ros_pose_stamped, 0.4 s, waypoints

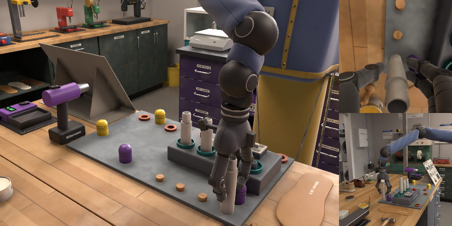R 861 188 964, -1 0 -100, -100 -1 1, 42, tips 0 -33 177, 15 32 178, -15 32 178. Base. Camera 1459 473 1428, -73 -56 -39, -61 79 0
pose: {position: {x: 0.8609, y: 0.1879, z: 0.9644}, orientation: {x: 0.711, y: -0.703, z: -0.002, w: 0.004}}
gripper: {position: 0.0419}
thumb: {thumb_x: 0.0000, thumb_y: -0.0328, thumb_z: 0.1769}
index: {index_x: 0.0152, index_y: 0.0316, index_z: 0.1780}
middle: {middle_x: -0.0152, middle_y: 0.0316, middle_z: 0.1782}
base: {forward: 0.0000, left: 0.0000, turn_left: 0.000}

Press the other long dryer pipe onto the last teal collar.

pose: {position: {x: 0.8607, y: 0.1881, z: 0.9646}, orientation: {x: 0.711, y: -0.703, z: 0.000, w: -0.003}}
gripper: {position: 0.0378}
thumb: {thumb_x: 0.0000, thumb_y: -0.0283, thumb_z: 0.1769}
index: {index_x: 0.0152, index_y: 0.0276, index_z: 0.1779}
middle: {middle_x: -0.0152, middle_y: 0.0271, middle_z: 0.1783}
base: {forward: 0.0000, left: -0.0001, turn_left: -0.001}
